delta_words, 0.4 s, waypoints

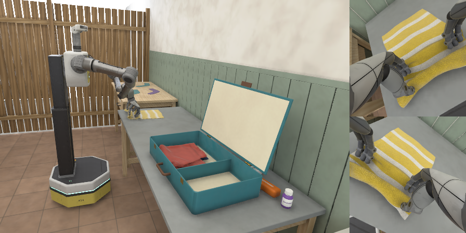R -370 651 2048, -32 95 -3, 89 31 33, 39, tips 14 23 134, 25 78 136, 6 78 135, -12 79 132. L -421 652 2213, -29 94 -19, -90 -33 -27, 40, tips 14 -23 134, 24 -79 135, 7 -79 135, -12 -79 131. Base. Camera 685, 1 30 95, 100 -5 0

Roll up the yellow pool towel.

R left 11 down 3 near 3 tipaway 1 ccw 2 tipright 5 open 13t499494500i500506500m500506500r500506500 L left 13 down 2 near 4 tipaway 2 tipright 5 open 6t500503500i500497500m500497500r500497500 B500500500
